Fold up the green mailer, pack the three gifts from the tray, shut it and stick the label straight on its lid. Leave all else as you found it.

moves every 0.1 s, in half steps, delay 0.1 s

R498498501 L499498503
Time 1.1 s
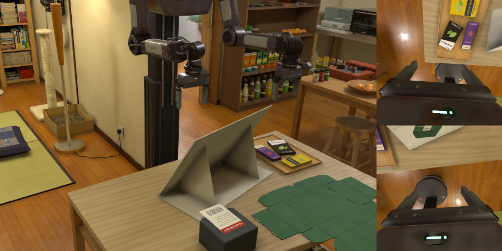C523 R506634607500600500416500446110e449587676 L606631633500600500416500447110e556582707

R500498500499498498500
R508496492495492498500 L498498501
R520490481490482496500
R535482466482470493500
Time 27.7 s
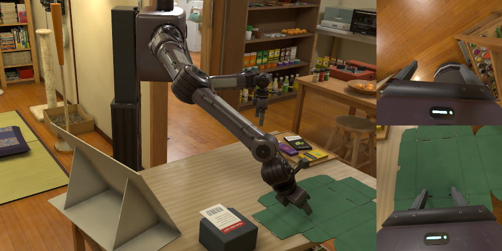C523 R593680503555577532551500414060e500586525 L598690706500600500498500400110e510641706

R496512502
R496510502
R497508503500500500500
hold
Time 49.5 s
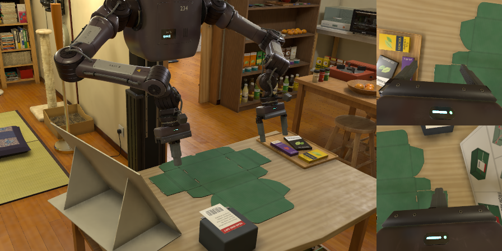C523 R494654523518594471416500446000e407579551 L587656583519594471416500445110e594582675

R501498502
hold
hold
R502520499501500502500 L496518495502500499460
R506542498502500504500 L495538489504500500460
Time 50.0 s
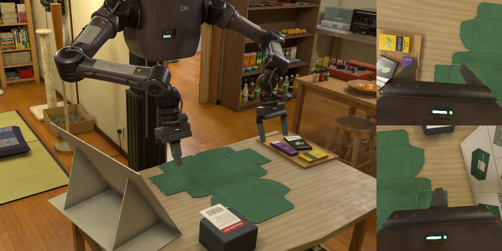C523 R494654523519594472416500445000e407579551 L587657583519594471416500445110e594582675

R506550498502502504500 L496546486504500500460
R507548497502502504500 L496544486504500500500
R506546500502500504500 L493542488504502500500
R506544500502500504500 L493542488504502500460
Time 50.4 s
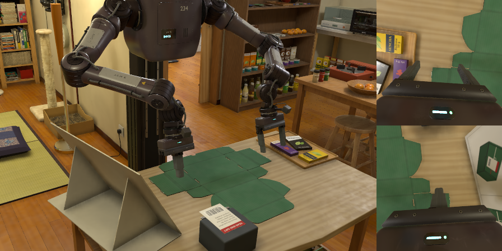C523 R496666522515595473416498446000e411584551 L586667580518595475416502446090e592586670

R506546498502502504500 L495542487504500500460
R506548498502502504500 L495544487504500500460
R506548500502500504500 L495544487504500498460
R509544501500500506500 L492540486504500498460
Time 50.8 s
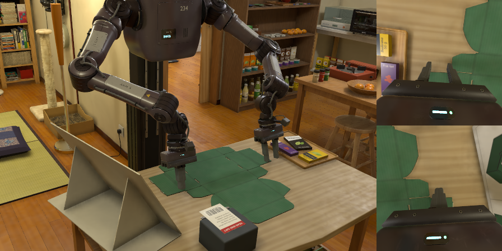C523 R498676521512596475416496446000e416588552 L585677577518596479416504446032e588590664

R518532507497502508500 L482528484507500495500
R529520516495502509500 L473516481507500491500
R524508516496500506500e545506498 L473506483
R516502513 L478502488
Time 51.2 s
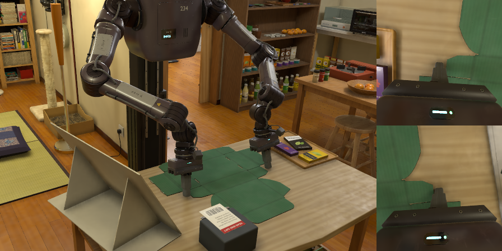C523 R502683523505596473416490447000e425592553 L581683573523596483416511446000e584594656

R510502509 L486502493
R510500509
R509494507 L492494497e501494491
R507484506 L492486497
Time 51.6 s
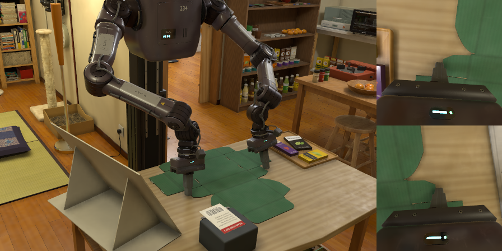C523 R503683524505596472416489447000e428592553 L579683572524596484416512446000e582594654

R509470507504500494500 L491472495496502506500
R512462512508500488500 L486462493492502512500
R518458516509498485500 L478456490491500515500
R524456520507498486500 L472456486491500515500
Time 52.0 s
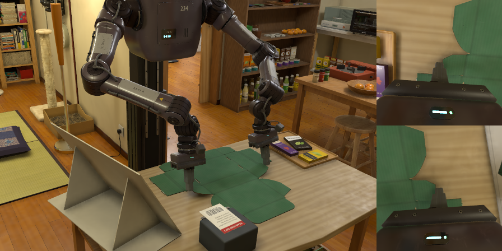C523 R504677524509596475415494447000e426590552 L579677571519596481416506447000e584592656

R534458525507500491500 L463460479
R543466530 L456466473
R549480534504500494500 L448478470496502506500
R548490532505500491500 L448490470493500509500
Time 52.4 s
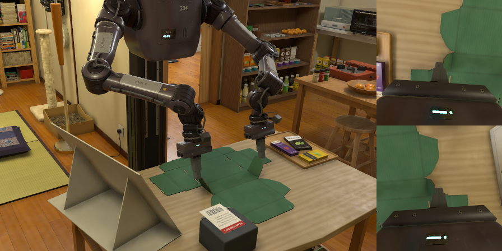C523 R512669529514597478415500447000e427589552 L571669566514597478415500447000e584592654

R546498533512500482500 L451498471488500518500
R544510533517500473500 L452510473483500527500
R541522531519500468500 L455522476480500530500e498514520
R538530528519500468500 L460530478478500531500
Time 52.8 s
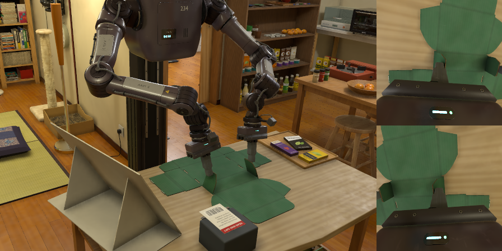C523 R522670536528595488417518448000e429592553 L560670560499595469417482447000e581595653

R531538522518500471500 L468538481480500530500
R524542516515500474500e491516515 L476542484483500527500
R512526508508500484500 L486528493489500515500
R502508504
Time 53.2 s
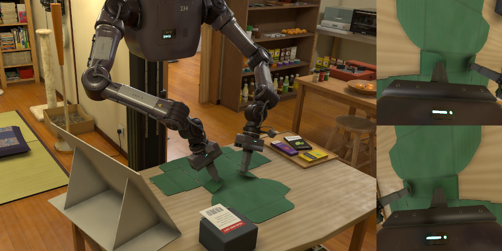C523 R529679540547588499423541452000e425597557 L554679555480588457423459451000e580599658

R499500503501500497500
hold
hold
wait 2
L498500501
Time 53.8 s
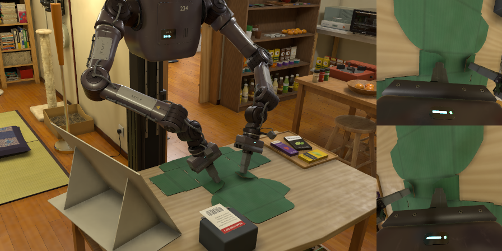C523 R529679540549587500423543452000e424597558 L554679555479588456423458452000e579599658

R496500502
hold
hold
R498498501
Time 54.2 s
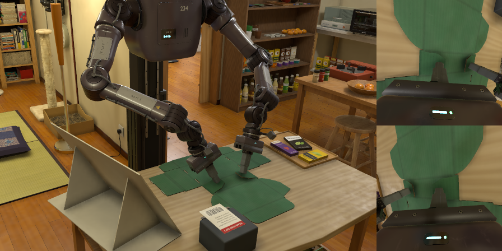C523 R529679540549587500423542452000e424597558 L554679555479588456423458451000e579599658

hold
R490478496496500506500 L508478508502500495500
R474440485490500517500 L525440518510500483500
R461420475484500524500 L538420528516500476500
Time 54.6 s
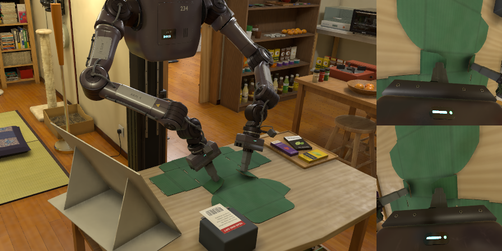C523 R527676539545589498422538451000e424597557 L555676557482589458422462451000e580599659

R452424473481500527500 L543426534517500473500
R441446488485498526500 L534448551516500476500
R424476515491498521500 L519476577515500483500
R411500537495500515500 L503500596513500490500e518488542
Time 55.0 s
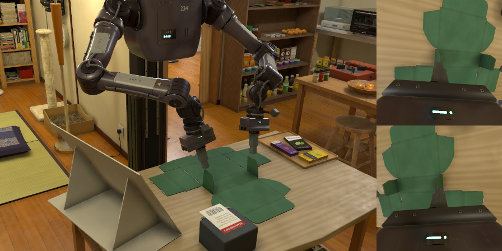C523 R515662535528595487417517447000e422590552 L563662566499595469417482447000e585592658

R407510548498500512500 L494510604512500493500
R406514550498500512500 L492514605510500494500
R408516549498500512500e446484510 L492516605511500495500
R410516549501500513500 L493516603511500495500
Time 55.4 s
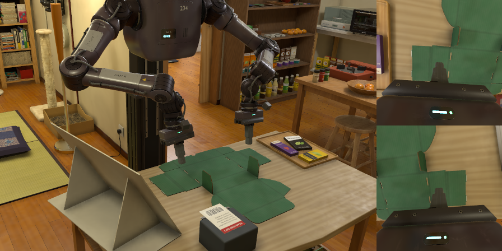C523 R495664546519597486416509447000e409588555 L562664588505597477416491446000e589590671

R410516549501500513500 L493516603510500494500
R419528549498498512500 L490528595510502494500
R433548548496498510500 L485548582510502494500
R458562539496500510500 L480564556508500492500
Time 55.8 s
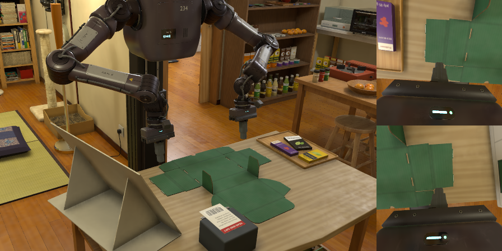C523 R476670557510598485416501446000e397584558 L561670610509598484415500447000e590588684

R485570532496500510500 L476570525507500491500
R506556526496500510500 L476556504507500491500e481534471
R517528519493500509500 L475528493505500491500
R518506516 L478506490504500494500
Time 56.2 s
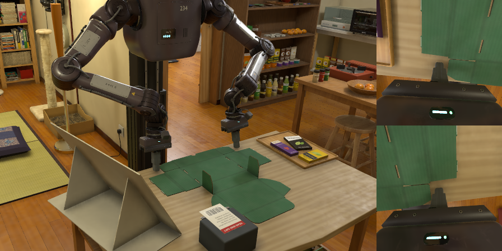C523 R474683563502598481416492446000e399590562 L556683615516598490416508447000e587593684

R519500514498500501500 L476502489
R512500508 L478502490
R509500507 L485502491498500501500
R506496504 L489498494
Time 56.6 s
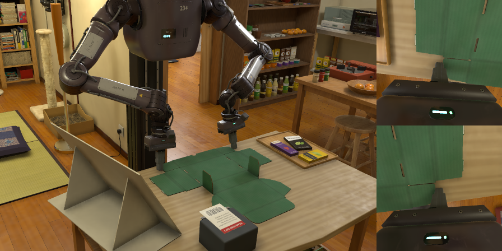C523 R477683565500598479416489447000e405595562 L554683613519598492416512447000e584597679

R503488503 L489490494
R506476504503500497500 L489478494496500506500
R510468509507500491500 L489468494493500509500
R515462515509500485500e485478491 L482460493490500513500
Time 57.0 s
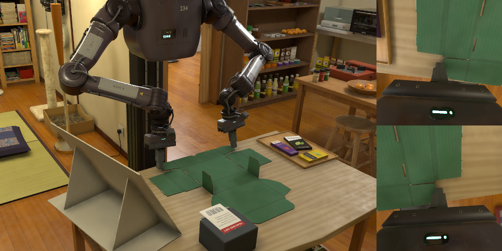C523 R477680565501598480416490447000e405595562 L553680613518598491416510447000e584597679

R520456517509500485500 L476456489491500515500
R528456521508500488500 L469458483492500512500
R539462525 L461462475e499504466
R545470531e549514488 L453470470496500506500e500500444
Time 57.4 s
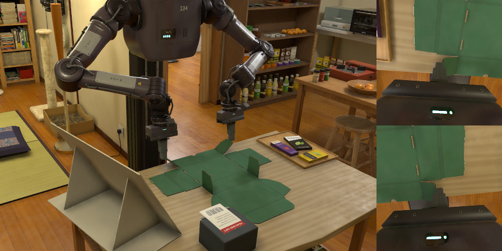C523 R481671568508598485415499447000e403591560 L549671610511598486416502446000e586595680

R551482535504500494500e549506484 L447482466495500509500e500498444
R549494534510500487500e520500491 L450494469493500514500e499500477
R547504534516500476500e479504511 L449504472486500523500e500500520
R543516534518500471500e452504525 L451516475480500530500e502498547
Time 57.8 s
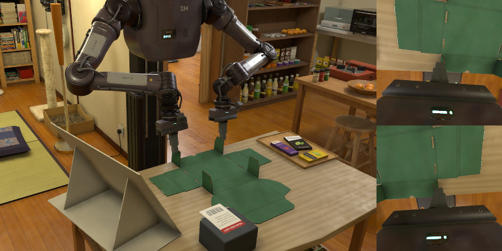C523 R492669574516598490416508447000e411593558 L538669603502598482416492446000e586595671

R539526531519500468500 L456526477478500531500
R535534522519500468500 L465534478480500530500
R530542515518500471500 L473542481479500528500
R520536511512500478500 L481536486483500522500
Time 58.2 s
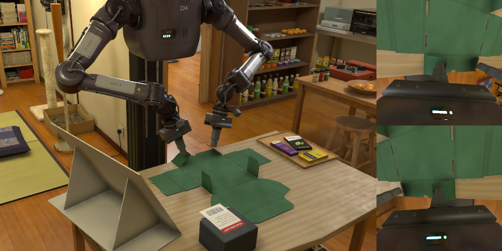C523 R501675580537593504420534450000e402594563 L529675598481593468421466449000e586595681

R509516505505500487500 L494518496
hold
R498500501
hold
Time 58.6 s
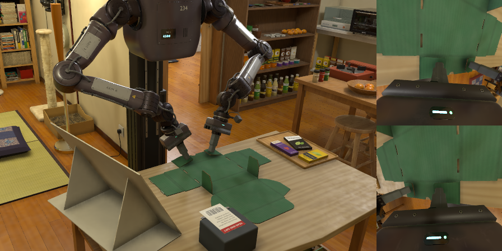C523 R503679581545589508423543452000e399594565 L527679597474589463424458451000e585596685

R487478495496500506500 L510478509504500494500
R470440485488500518500 L526440520510500483500
R457422475483500527500 L540420529515500474500
R451428466482500529500 L553426532520500470500
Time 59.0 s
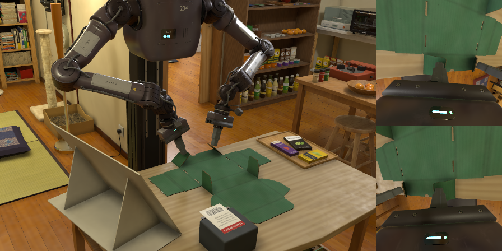C523 R498670579537593503420533450000e398592563 L531671599482593468421467449000e586594684

R448452448482500525500 L570452527516500471500e518476466
R447482425484500518500 L592482518509500479500
R445504410488500512500 L605504512505500485500
R446512408488502507500 L607512512503500486500
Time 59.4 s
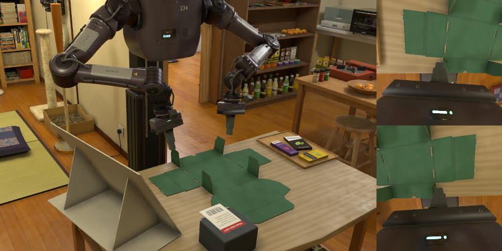C523 R487663565522597491416514447000e400587559 L548663604499597476416486447000e591588681

R446516408488502507500 L607516512503500486500
R446516408488500507500 L606516510501500487500
R451524410488500507500e482476499 L603524507501498487500
R458538416488500507500 L595538504503498486500
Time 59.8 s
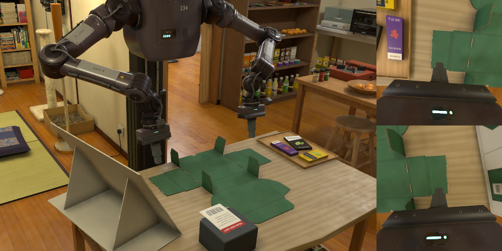C523 R475667544516597482416504446000e392580560 L572667606509597478415496447000e593581689

R473556435490500506500 L569556499504500488500
R492574464492500508500 L534574492504500490500
R509566490493500509500 L504566490504500490500
R518536507494500507500 L488534488502500490500e492522466
